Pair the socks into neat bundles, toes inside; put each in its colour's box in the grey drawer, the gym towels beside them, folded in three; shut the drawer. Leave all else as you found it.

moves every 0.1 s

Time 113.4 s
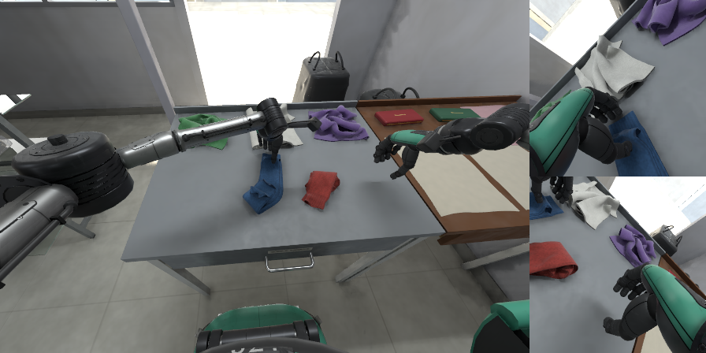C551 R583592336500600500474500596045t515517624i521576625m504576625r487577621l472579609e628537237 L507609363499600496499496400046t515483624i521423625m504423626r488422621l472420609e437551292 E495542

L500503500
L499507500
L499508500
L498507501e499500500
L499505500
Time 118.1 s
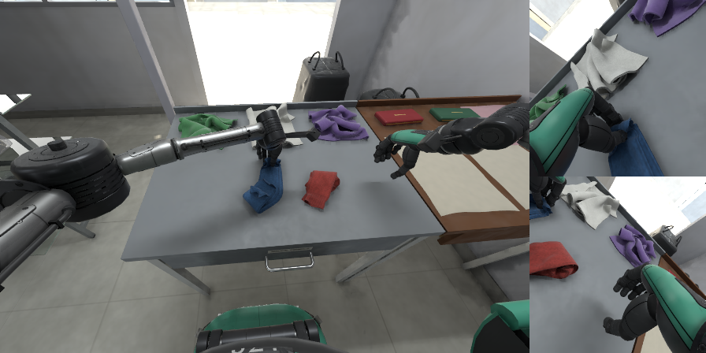C551 R583592336500600500474500596045t515517624i521576625m504576625r487577621l472579609e628537237 L507614360500600496499496400001t514465625i519448626m505450626r487453622l472451609e435553292 E495542

hold
L499501501
L499498500501500500500
L500493500
L500488499502501499500
L501484497502501499500
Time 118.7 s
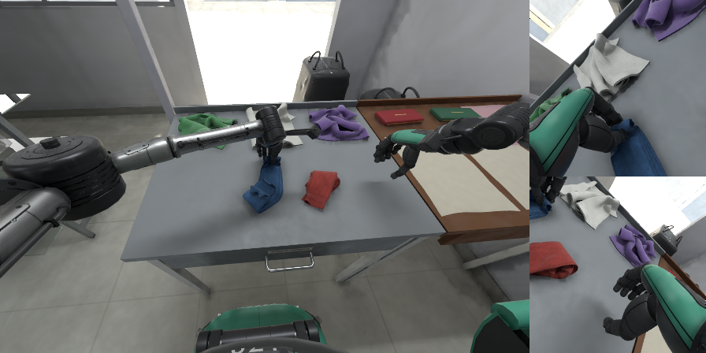C551 R583592335500600500474500596045t515517624i521576625m504576625r487577621l472579609e628537236 L507610359500600498498498400001t514464625i519448626m505449626r487453622l472451609e433552291 E495542

L501482495503501500500
L501482494504502500500
L500483492504503500500
L499484490505503500500
L499486488505504499500
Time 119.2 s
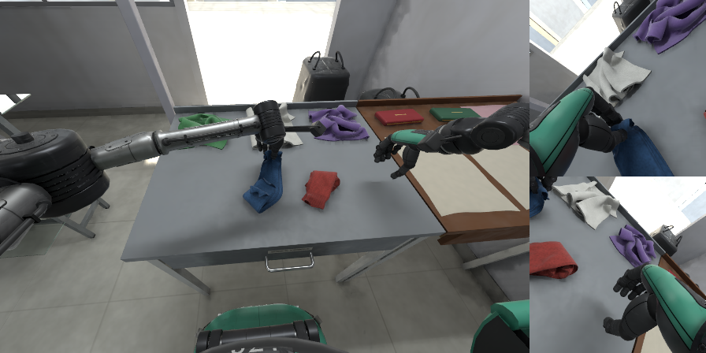C551 R583592336500600500474500596045t515517624i521576625m504576625r487577621l472579609e628537237 L507601355501600506493506400001t514464625i519447626m505449626r487453622l472451609e428550291 E495542

L499488486505505499500e485494498
L499489485506505500500
L498491483506506500500
L498492483505507499500
L498493482505507499500
